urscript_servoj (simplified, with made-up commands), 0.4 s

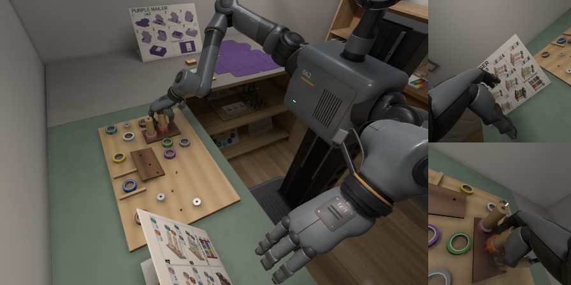R joints 91 87 -115 124 44 -59 107, 564 -315 58, 1 0 -100, 86 -51 0, 42, tips 17 16 124, 26 75 125, 6 74 125, -13 42 57. L joints 19 73 10 131 70 -96 41, 499 322 269, 0 0 -100, -100 0 0, 96, tips 17 13 122, 29 -106 123, 6 -107 125, -18 -107 121. Torso joints 573. Base. Camera 707 388 660, -34 -62 -71, -90 44 5
right: servoj([1.5965, 1.5231, -2.0082, 2.1701, 0.7609, -1.0321, 1.8606])
right: rq_move(143)
right: set_thumb([0.017, 0.016, 0.124])
right: set_index([0.026, 0.075, 0.125])
right: set_middle([0.006, 0.074, 0.125])
right: set_ring([-0.013, 0.042, 0.057])
left: servoj([0.3372, 1.2691, 0.1797, 2.2915, 1.2184, -1.6730, 0.7184])
left: rq_move(0)
left: set_thumb([0.017, 0.013, 0.122])
left: set_index([0.029, -0.106, 0.123])
left: set_middle([0.006, -0.107, 0.125])
left: set_ring([-0.018, -0.107, 0.121])
set_torso([0.573])
set_base([0.000, 0.000, 0.0000])

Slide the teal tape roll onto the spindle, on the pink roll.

right: servoj([1.6853, 1.5900, -1.9359, 2.2037, 0.9136, -1.1015, 1.7299])
right: rq_move(86)
right: set_thumb([0.017, 0.006, 0.124])
right: set_index([0.027, 0.086, 0.125])
right: set_middle([0.006, 0.087, 0.125])
right: set_ring([-0.013, 0.041, 0.064])
set_base([0.000, 0.000, 0.0002])
